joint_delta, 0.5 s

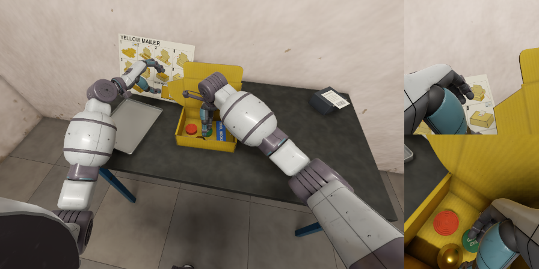R joints 55 9 -56 82 34 -95 50, 638 102 834, -47 -1 -88, 88 4 -47, 50, tips 22 22 154, 29 90 154, 6 93 154. L joints 21 23 10 100 63 -45 -13, 746 336 993, 52 -49 -70, -82 -4 -57, 72, tips 21 -12 153, 30 -104 154, 6 -104 154. Torso joints 549. Base. Head 11 54. Camera 124 14 1519, 57 12 -81, 20 -98 0

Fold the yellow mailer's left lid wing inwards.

R499500500497501501499506t500500500i501509501m499502502 L550471469456474521486500t500499500i500500500m500500500 T499
